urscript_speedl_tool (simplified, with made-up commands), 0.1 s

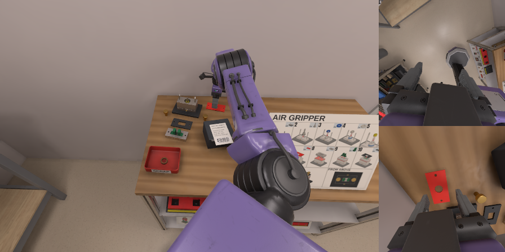R 143 619 703, 0 100 -1, -26 -1 -97, 68. L -544 160 -180, 0 100 0, 64 0 77, 94. Base. Head -50 49. Camera 670, 0 76 65, 100 0 0

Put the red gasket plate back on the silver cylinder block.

right: speedl(in_tool([0.000, 0.000, 0.000, 0.00, 0.00, 0.00]), a=5)
right: rq_move(72)
left: speedl(in_tool([0.000, 0.000, 0.000, 0.00, 0.00, 0.00]), a=5)
left: rq_move(0)
set_base([0.000, 0.000, 0.00])
set_head([0.00, 0.00])
